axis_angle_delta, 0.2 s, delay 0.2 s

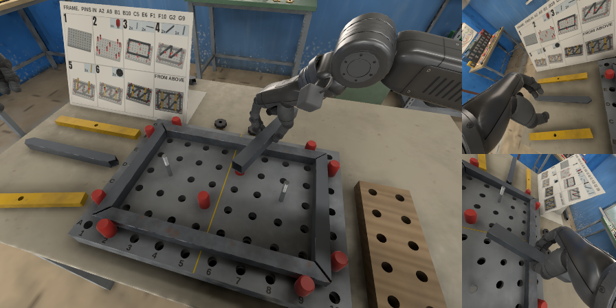R 485 -80 124, 0 0 -100, 62 78 0, 19, tips 15 30 124, 24 64 125, 6 64 125, -10 43 56, -22 42 51. L 463 390 233, 0 0 -100, -96 -29 0, 40, tips 15 -19 125, 24 -74 125, 6 -74 126, -10 -40 66, -22 -39 59. Base. Head 0 41. Camera 141 1 441, 67 0 -74, 0 -100 0

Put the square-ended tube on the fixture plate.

right position: -5.8 7.0 -0.1; rotation: -0.01 0.00 1.00 17.2; gripper: 0.4; thumb: 0.3 2.8 -1.1; index: -0.2 -1.4 -0.5; middle: -0.1 -1.4 -0.6; ring: 0.0 0.0 0.0; little: 0.1 -0.1 0.1
left position: 0.0 0.0 0.0; gripper: 4.0; thumb: 0.0 0.0 0.0; index: 0.0 0.0 0.0; middle: 0.0 0.0 0.0; ring: 0.0 0.0 0.0; little: 0.0 0.0 0.0
base: 0.0 0.0 0.0
head: 0.1 0.0
